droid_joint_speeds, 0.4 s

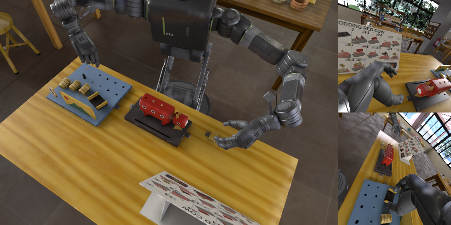R joints 121 82 -89 117 115 -73 -18, 402 -289 174, 1 1 -100, 56 83 1, 19, tips 15 23 125, 15 71 126, 6 43 74, -10 40 66, -22 39 59. L joints 83 65 -63 77 130 -63 8, 566 301 155, -18 -77 -61, -98 22 1, 58, tips 15 -10 124, 24 -83 125, 6 -83 125, -10 -40 66, -22 -39 60. Torso joints 186. Base. Camera 1017 228 900, -53 -15 -83, -29 96 1

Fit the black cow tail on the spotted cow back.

[-0.16, 0.53, 0.02, -0.14, -0.03, -0.09, -0.42, 0.80, 0.000, 0.000, 0.000, 0.000, 0.000, 0.000, 0.000, 0.000, 0.000, 0.000, 0.000, 0.000, 0.000, 0.000, 0.000, 0.00, 0.00, 0.00, 0.00, 0.00, 0.00, 0.00, 0.40, 0.000, 0.000, 0.000, 0.000, 0.000, 0.000, 0.000, 0.000, 0.000, 0.000, 0.000, 0.000, 0.000, 0.000, 0.000, 0.000, 0.000, 0.000, 0.000]
